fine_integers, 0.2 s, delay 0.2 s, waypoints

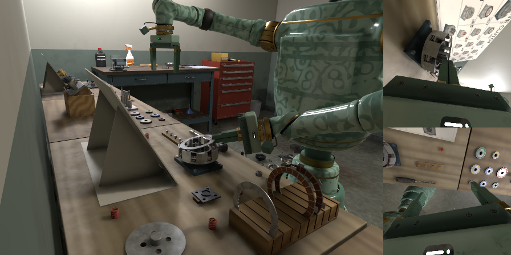R 501 -367 261, 0 0 -100, 36 -93 1, 110. L 497 -18 89, 75 -61 -26, 20 -16 97, 1. Base. Camera 907 526 342, -49 -82 -31, -86 51 2
50094,-36712,26138,30845,5686,45,11000,49691,-1775,8891,16942,8063,6234,84,0,0,0

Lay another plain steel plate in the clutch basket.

50129,-36768,26057,30840,5713,54,11000,49789,-1842,7929,16882,7997,6299,14,2,-50,-7
